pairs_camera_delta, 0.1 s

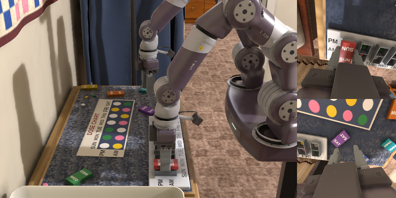R -2 -45 1452, -1 90 43, -36 -40 84, 41. L 48 181 1080, 0 91 43, 0 -43 91, 36. Base. Camera 1466, 0 -90 -43

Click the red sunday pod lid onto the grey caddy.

R: position x=+0 y=+0 z=+0 | L: position x=+0 y=+4 z=+2 grip=-10 | base forward=+0 left=+0 turn_left=+0.0
